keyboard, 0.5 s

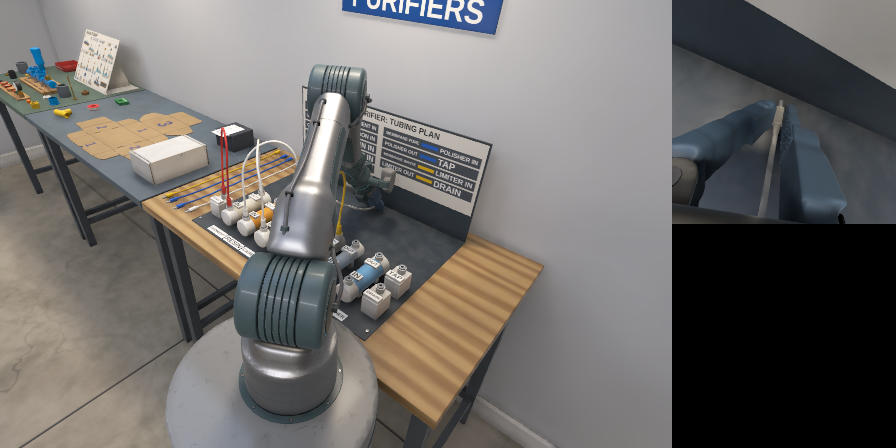R 167 706 1125, 44 79 42, 80 -13 -59, 12. Base. Camera 727, 2 57 82, 100 -4 0

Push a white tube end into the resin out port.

> a35 r75 s8 k3 e10 j3 x12
